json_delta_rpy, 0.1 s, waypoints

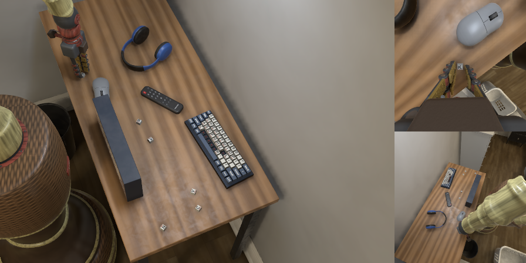R 231 435 35, 1 0 -100, -42 -91 0, 24. Base. Camera 456 -691 1401, 11 51 -85, 99 -13 5

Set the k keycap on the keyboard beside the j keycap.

{"arm": {"position": {"x": 0.0, "y": 0.0, "z": -8.0}, "rotation": {"roll": 0.1, "pitch": 0.2, "yaw": -0.2}, "grip": 0.11}, "base": {"forward": 0.8, "left": 1.2, "turn_left": 0.0}}
